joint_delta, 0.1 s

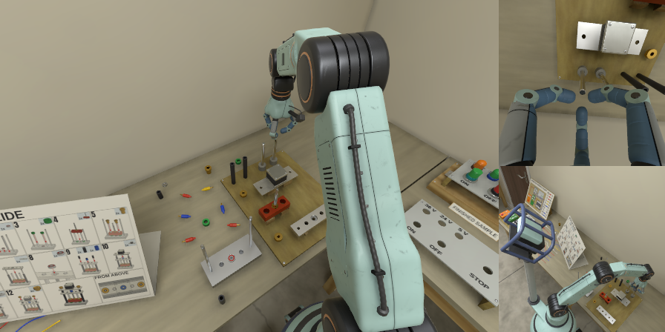R joints 27 37 74 3 62 -94, 525 -267 155, -1 -1 -100, 41 91 -1, 22, tips 0 -19 133, 16 9 133, -16 9 133. Torso joints 278. Base. Camera 38 167 697, 56 -37 -74, -55 -84 0

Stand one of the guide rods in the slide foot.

R496519504500477502501t500500500i500500500m500500500 B500500500
